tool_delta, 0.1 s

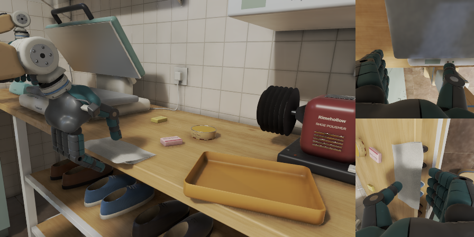R -194 230 608, 35 85 41, -55 53 -64, 70, tips 0 -49 180, 43 47 184, 14 47 184, -14 47 184, -43 47 184. L -722 119 1187, 0 100 0, 76 0 -65, 156, tips 0 97 180, 43 -93 183, 14 -93 183, -14 -93 183, -43 -93 183. Camera 1115, 1 24 97, 100 -3 0

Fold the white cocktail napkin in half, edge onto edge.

R500509511504500500501t500500500i500500500m500500500r500500500l500499500 L500500500500500500500
